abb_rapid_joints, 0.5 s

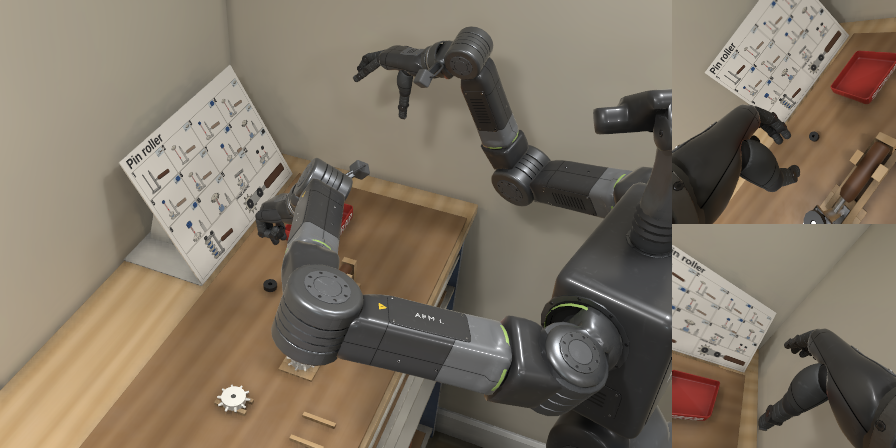R joints 67 13 -17 100 14 -102 18, 597 -183 331, 38 0 -92, 92 0 38, 96, tips 15 -12 123, 21 106 124, 4 106 125, -13 107 122, -28 104 102. L joints 114 39 -109 99 75 -60 58, 554 148 189, 1 1 -100, -99 14 -1, 40, tips 15 -19 124, 23 -74 125, 6 -74 126, -10 -40 66, -21 -39 60. Torso joints 319. Base. Camera -148 914 1100, 47 -61 -64, -78 -62 1
T_ROB_R: MoveAbsJ [66.8,12.7,-16.7,100.2,14.0,-101.9,18.5], vmax, fine, tool0;
T_ROB_R: g_MoveTo 96.0;
T_ROB_R: Set_thumb [15.0,-12.1,123.1];
T_ROB_R: Set_index [21.1,105.7,124.2];
T_ROB_R: Set_middle [4.0,106.3,125.3];
T_ROB_R: Set_ring [-12.5,106.7,121.6];
T_ROB_R: Set_little [-28.1,104.4,102.2];
T_ROB_L: MoveAbsJ [113.9,39.2,-109.2,99.2,74.8,-60.2,58.3], vmax, fine, tool0;
T_ROB_L: g_MoveTo 39.8;
T_ROB_L: Set_thumb [15.2,-19.4,124.2];
T_ROB_L: Set_index [23.5,-74.0,125.2];
T_ROB_L: Set_middle [6.2,-74.3,125.5];
T_ROB_L: Set_ring [-9.8,-40.1,66.2];
T_ROB_L: Set_little [-21.0,-38.8,59.7];
Set_torso [319.3];
Set_base [0.0,0.0,0.0];

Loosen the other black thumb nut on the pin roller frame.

T_ROB_R: MoveAbsJ [67.0,12.6,-16.7,100.0,14.0,-101.9,18.4], vmax, fine, tool0;
T_ROB_R: Set_thumb [14.9,-12.0,123.1];
T_ROB_R: Set_index [21.1,105.6,124.2];
T_ROB_R: Set_ring [-12.6,106.7,121.6];
T_ROB_L: MoveAbsJ [115.1,53.7,-107.5,113.3,81.8,-54.9,36.8], vmax, fine, tool0;
T_ROB_L: g_MoveTo 39.7;
T_ROB_L: Set_thumb [15.3,-19.1,124.2];
T_ROB_L: Set_middle [6.2,-74.2,125.5];
T_ROB_L: Set_ring [-9.8,-40.1,66.3];
T_ROB_L: Set_little [-20.7,-38.7,59.7];
Set_torso [318.0];
Set_base [-0.1,0.0,0.0];
